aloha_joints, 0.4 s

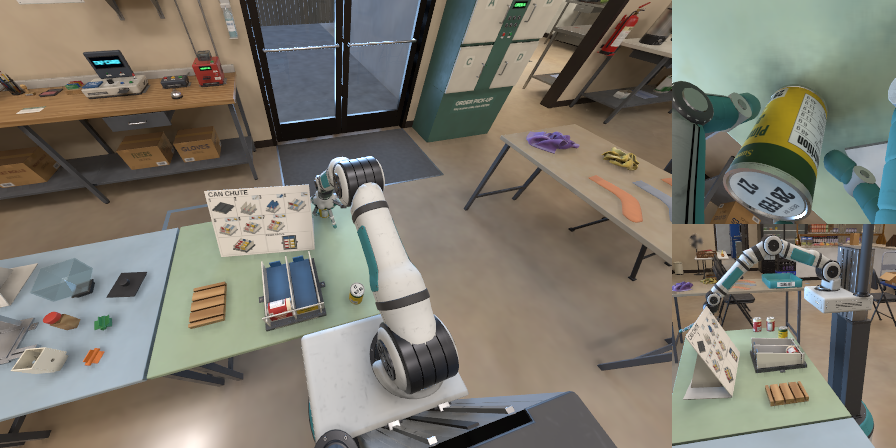R joints -3 60 75 -5 25 -80, 788 26 52, 34 -2 -94, 6 100 0, 65, tips 0 -41 147, 111 -36 131, 24 33 147, -24 32 146, -113 -37 129. Torso joints 718. Base. Camera 18 168 879, 61 -16 -77, -26 -97 0
[-0.047, 1.051, 1.300, -0.079, 0.440, -1.399, 0.41, 0.000, -0.041, 0.147, 0.111, -0.036, 0.131, 0.024, 0.033, 0.147, -0.024, 0.032, 0.146, -0.113, -0.037, 0.129, 0.718, 0.000, 0.000, 0.000]

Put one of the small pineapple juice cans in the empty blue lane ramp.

[-0.047, 1.053, 1.300, -0.079, 0.438, -1.398, 0.33, 0.000, -0.037, 0.147, 0.113, -0.037, 0.129, 0.021, 0.030, 0.147, -0.021, 0.030, 0.146, -0.113, -0.037, 0.129, 0.718, 0.000, 0.000, 0.000]
